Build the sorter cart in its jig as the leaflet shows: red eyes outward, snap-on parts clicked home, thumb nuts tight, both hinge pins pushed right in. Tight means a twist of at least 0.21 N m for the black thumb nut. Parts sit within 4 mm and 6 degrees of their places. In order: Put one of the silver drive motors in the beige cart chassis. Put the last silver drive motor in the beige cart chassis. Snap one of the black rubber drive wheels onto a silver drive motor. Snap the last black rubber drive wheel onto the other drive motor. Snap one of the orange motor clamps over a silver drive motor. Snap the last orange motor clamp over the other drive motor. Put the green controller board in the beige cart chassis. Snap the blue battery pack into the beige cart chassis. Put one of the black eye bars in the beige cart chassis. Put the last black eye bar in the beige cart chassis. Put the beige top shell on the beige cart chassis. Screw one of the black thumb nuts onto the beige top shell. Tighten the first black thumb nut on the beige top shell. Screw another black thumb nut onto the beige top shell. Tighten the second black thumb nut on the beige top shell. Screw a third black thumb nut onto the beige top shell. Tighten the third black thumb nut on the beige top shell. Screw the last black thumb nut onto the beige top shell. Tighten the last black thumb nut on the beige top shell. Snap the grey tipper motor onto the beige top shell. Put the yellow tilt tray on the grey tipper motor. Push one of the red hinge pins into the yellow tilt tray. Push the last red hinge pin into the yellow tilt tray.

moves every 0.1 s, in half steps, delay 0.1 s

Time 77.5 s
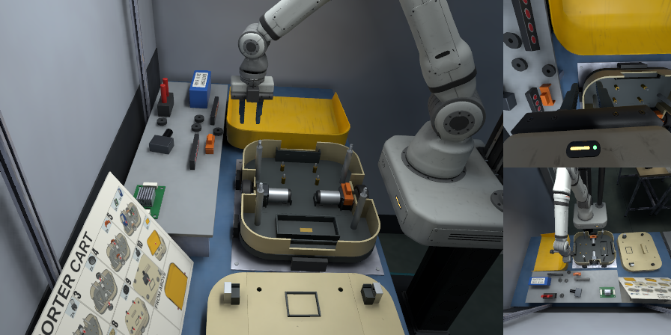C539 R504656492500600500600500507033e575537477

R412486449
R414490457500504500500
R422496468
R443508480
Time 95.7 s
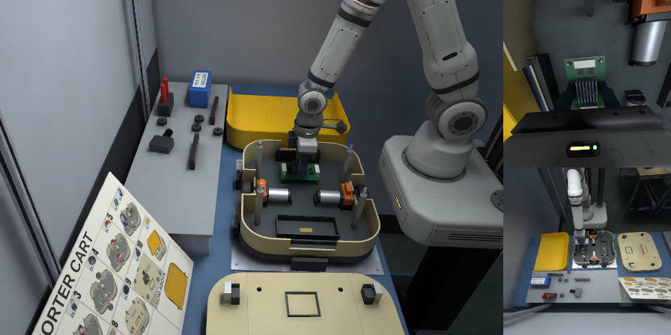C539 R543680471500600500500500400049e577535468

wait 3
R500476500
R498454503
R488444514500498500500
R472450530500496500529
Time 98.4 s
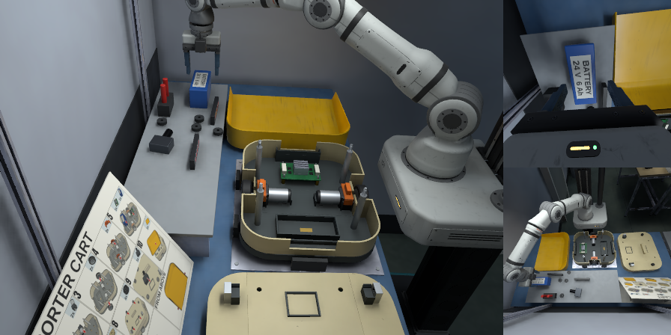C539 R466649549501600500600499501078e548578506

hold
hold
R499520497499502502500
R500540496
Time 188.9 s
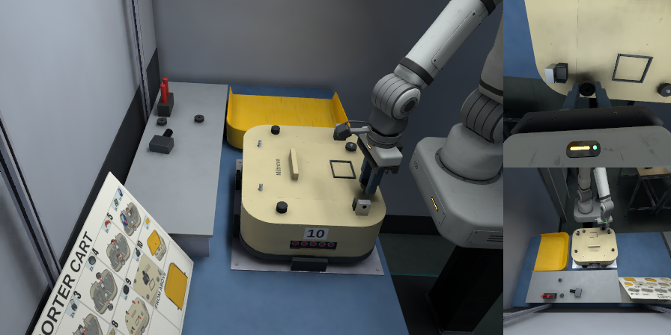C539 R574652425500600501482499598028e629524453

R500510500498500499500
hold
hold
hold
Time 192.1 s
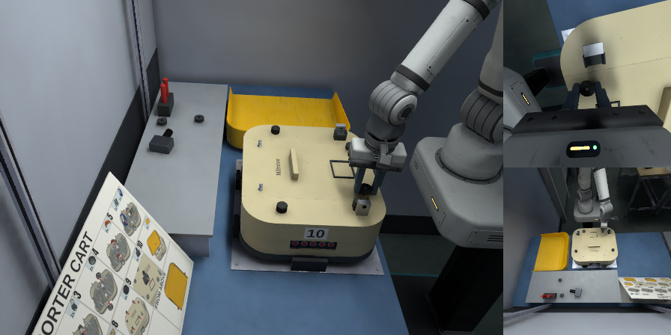C539 R573656425500600500402500521028e626525452

R499506497500618500500
R499506497500576500500
hold
hold
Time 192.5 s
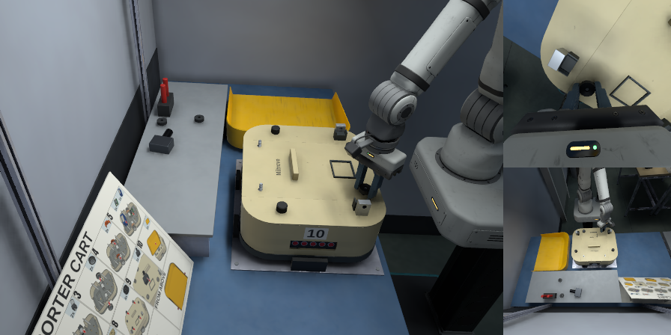C539 R573656425501600500436500577028e626525452

hold
R499506497500452500510
R499504497500402500507
R499506497500376500500
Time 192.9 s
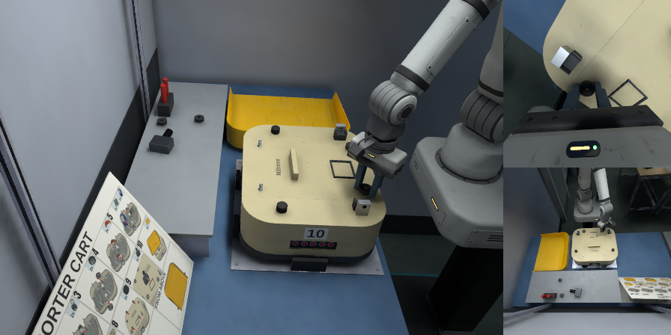C539 R573656425500600500421500561030e626525452

R501504498500374500500
R502500501500376500500
R502498501500376500500
R500500500500376500500
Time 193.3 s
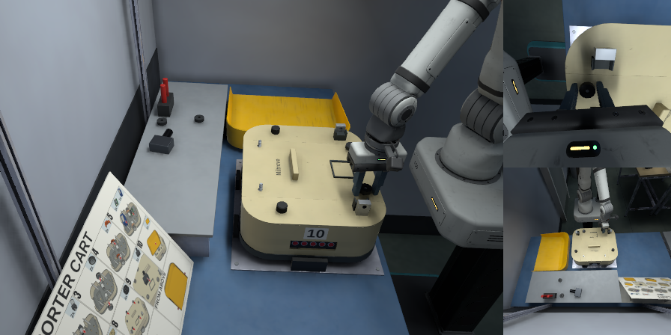C539 R574656425500600500403500476035e626525451

R500500500500376500500
R499500502500376500500
R500500500501376498500
R500500500501376498500
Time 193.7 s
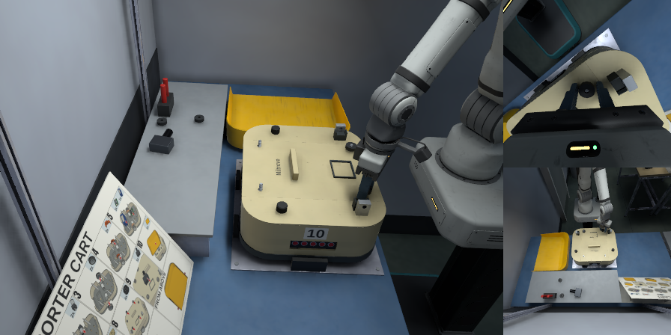C539 R573656425500600500458500409035e626525452

R500500500500376500500
R500500500500376500500
R500500500500376500500
R500500500500376500500
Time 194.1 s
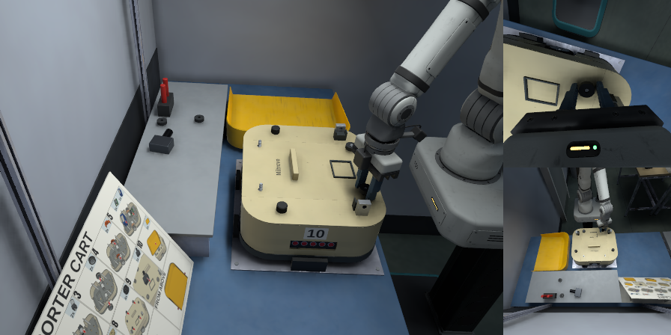C539 R573656425500600500544500410035e626525452

R500500500500376500500
R500498500500376500500
R500500500500376500500
R500500500500376500500
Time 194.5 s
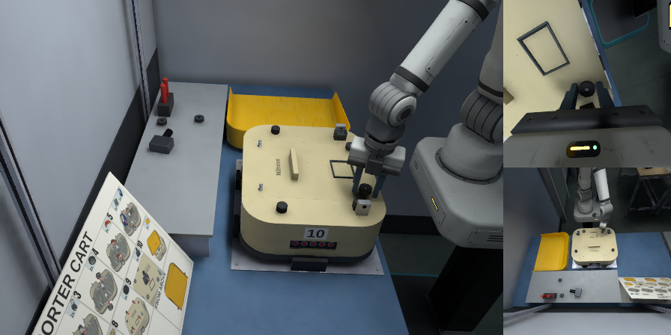C539 R573656425501600500598499478035e625525452

R502500501502374501500
R500500500502374501500
R500500500500376500500
R500500500500376500500
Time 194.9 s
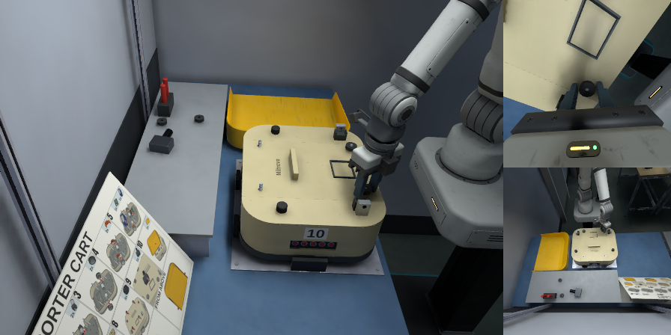C539 R574656425500600500577500563035e626525451

R500498500500392500487
R500498500500476500500
R500500500500566500500
R498500499500614500500
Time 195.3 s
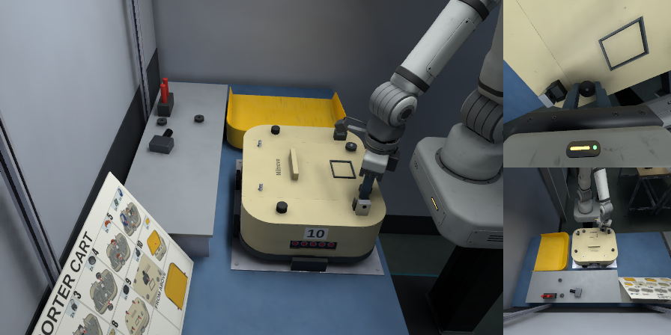C539 R574656425500600500544500590028e626525452

R498500499500626500500
R500500500499628502491
R501500498499624502500
R501500498500624500500
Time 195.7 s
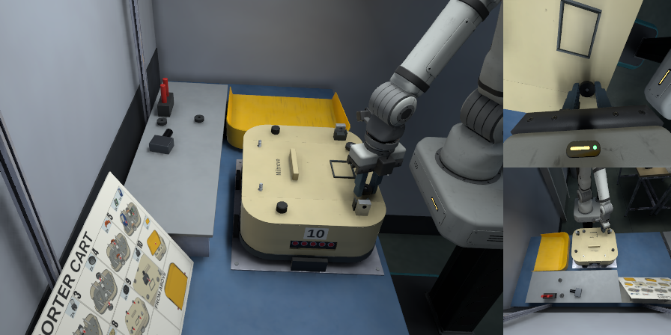C539 R573656425500600500597500522028e626525452

R500500500500624500500
R500500500500624500504
R500500500498624499500
R501500498500624500500
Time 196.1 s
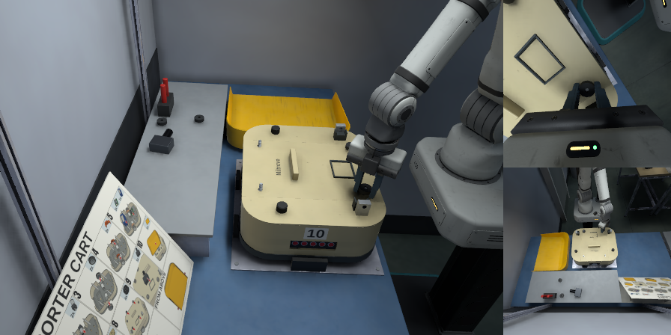C539 R573656425500600500579500438027e625525451

R503500499500626500500
R503500499500626500500
R503500499500624500500
R501500498499624502500
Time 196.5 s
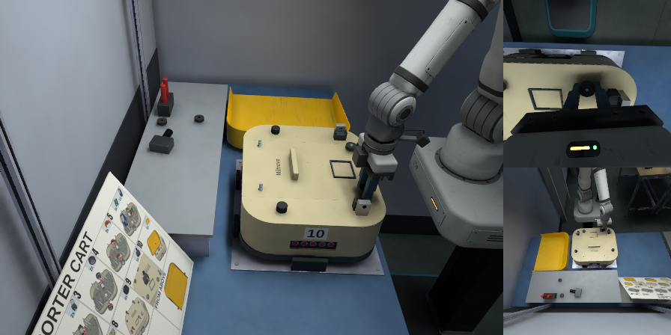C539 R573656425501600500501500400027e625525452

R501500498499624502500
R502500497500624500500
R502498497500624500500
R502498497499626502500
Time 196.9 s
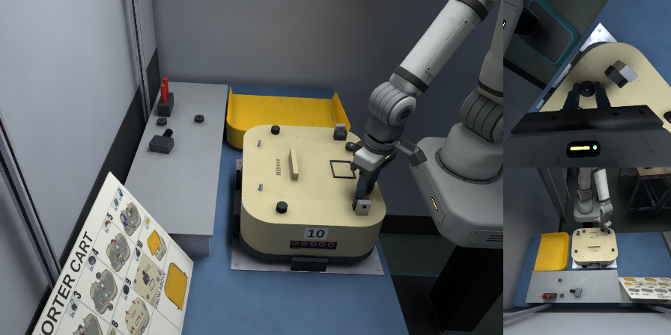C539 R573656425501600500423501437027e625525452

R502498497499626502500
R502498497500624500500
R500498496499624502500
R500498496499624502500
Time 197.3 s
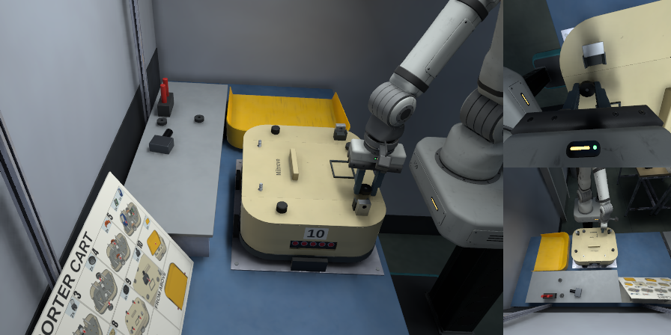C539 R573656425501600501402501521027e625525452

R500498496499616502500
R499498497499574502500
R499498497499530502500
hold
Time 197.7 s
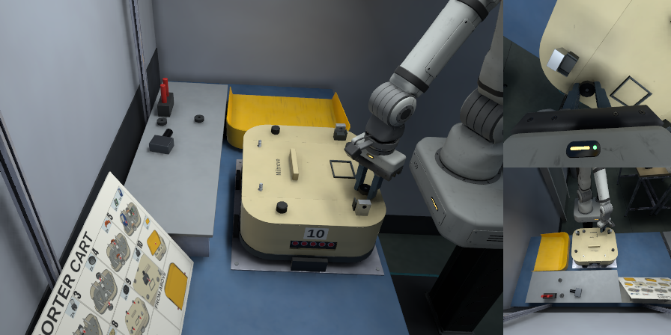C539 R574656425501600500436500577027e625525452

hold
R499498497500450500510
R499498497500400500508
R499498497499376502500
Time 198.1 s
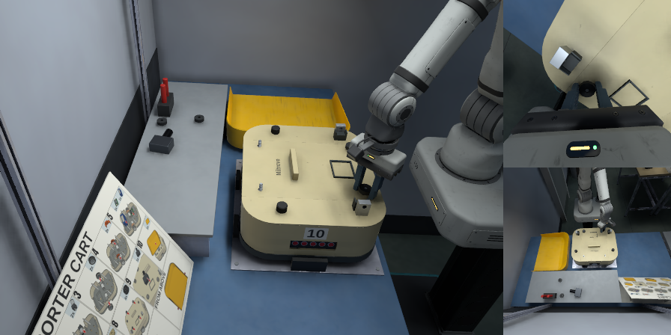C539 R573656425501600500421500561035e625525452

R500500500499374502500
R502500501500376500500
R500500500501376498500
R500500500500376500500
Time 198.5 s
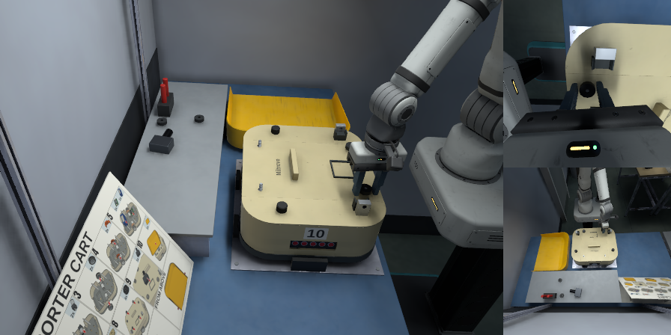C539 R574656425500600500403500476035e626525452

R500500500500376500500
R500500500500376500500
R500500500500376500500
R500500500500376500500
